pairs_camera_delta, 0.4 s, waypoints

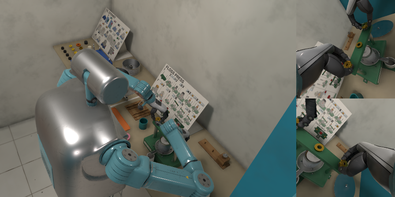R 157 232 1334, -10 73 68, 84 -31 45, 22, tips 15 27 124, 23 64 125, 7 65 125. L 54 114 1439, -10 73 68, -99 -9 -5, 22, tips 15 -28 124, 24 -65 125, 6 -66 125. Base. Camera 1264, 10 -73 -68

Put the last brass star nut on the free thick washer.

R: position x=+0 y=+1 z=+0 rotation rx=+0.0 ry=+0.0 rz=+0.1 grip=+1 thumb thumb_x=+0 thumb_y=-1 thumb_z=+0 index index_x=+0 index_y=+1 index_z=+0 middle middle_x=+0 middle_y=+1 middle_z=+0 | L: position x=-1 y=+4 z=+4 rotation rx=+0.3 ry=+0.1 rz=+0.1 grip=+1 thumb thumb_x=+0 thumb_y=+1 thumb_z=+0 index index_x=+0 index_y=-1 index_z=+0 middle middle_x=+0 middle_y=-1 middle_z=+0 | base forward=+0 left=+1 turn_left=+0.0
